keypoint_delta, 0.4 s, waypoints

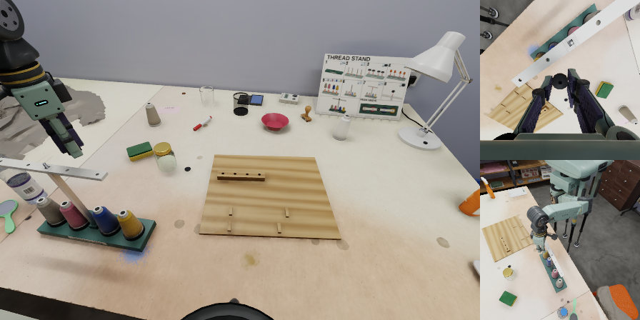R -375 297 370, 0 100 1, -71 0 70, 26. Base. Camera 1347, 0 67 74, 100 0 0

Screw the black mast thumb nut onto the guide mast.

R454481479480500519515500480 B500500500
